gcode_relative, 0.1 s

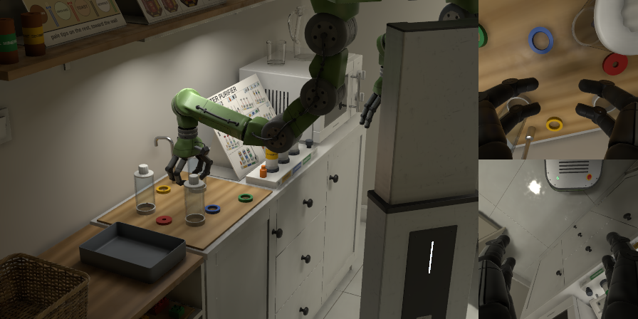R 366 -130 1031, 0 0 -100, 0 100 0, 126, tips 18 -74 147, 18 74 147, -18 74 147, -18 -74 147. L 363 526 899, 0 -1 -100, -44 90 -1, 47, tips 18 32 130, 18 -32 131, -18 -31 131, -18 32 130. Base. Camera -1525 891 1749, 89 -25 -38, -27 -96 -1

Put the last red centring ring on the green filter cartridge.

T2 G91 G1 X-12.0 Y20.0 Z-6.7 A-0.1 B-0.3 C1.3 S47.9
